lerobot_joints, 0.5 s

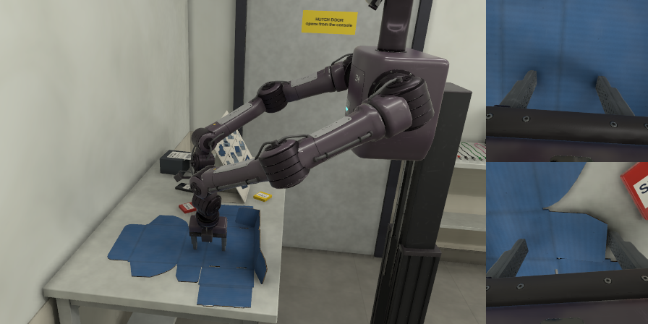R joints 69 16 -103 44 -58 6 121, 578 -142 22, 0 14 -99, 0 -99 -14, 108. L joints 64 16 -98 57 -51 3 38, 531 27 17, 0 -34 -94, -100 0 0, 79. Torso joints 894. Base. Camera 407 1116 742, 2 -93 -37, -100 -4 3
{"right_j1.pos": 69.3, "right_j2.pos": 15.8, "right_j3.pos": -103.3, "right_j4.pos": 44.1, "right_j5.pos": -58.3, "right_j6.pos": 6.1, "right_j7.pos": 120.6, "right_grip.pos": 98, "left_j1.pos": 64.3, "left_j2.pos": 16.2, "left_j3.pos": -98.2, "left_j4.pos": 56.8, "left_j5.pos": -50.7, "left_j6.pos": 3.3, "left_j7.pos": 38.5, "left_grip.pos": 72, "t1.pos": 893.6, "forward.pos": 0.0, "left.pos": 0.0, "turn_left.pos": 0.0}

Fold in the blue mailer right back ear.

{"right_j1.pos": 69.9, "right_j2.pos": 14.3, "right_j3.pos": -102.6, "right_j4.pos": 44.1, "right_j5.pos": -59.7, "right_j6.pos": 5.3, "right_j7.pos": 121.8, "right_grip.pos": 98, "left_j1.pos": 63.6, "left_j2.pos": 15.6, "left_j3.pos": -98.7, "left_j4.pos": 55.5, "left_j5.pos": -50.0, "left_j6.pos": 3.5, "left_j7.pos": 37.8, "left_grip.pos": 73, "t1.pos": 892.9, "forward.pos": 0.0, "left.pos": -0.1, "turn_left.pos": -0.1}
